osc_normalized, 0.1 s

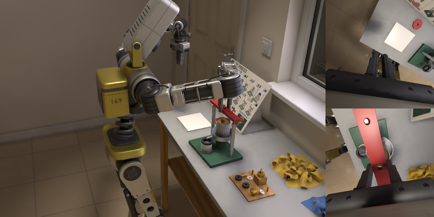R 442 -81 236, 0 1 -100, 100 8 0, 34. L 370 335 322, 0 0 -100, 33 -94 0, 12. Base. Camera -305 -1435 1074, 27 83 -48, 95 -31 -1

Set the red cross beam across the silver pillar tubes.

[0.000, 0.000, -0.014, 0.000, 0.000, 0.000, 1.00, 0.000, 0.000, 0.000, 0.000, 0.000, 0.000, 0.77, 0.000, 0.000, 0.000]
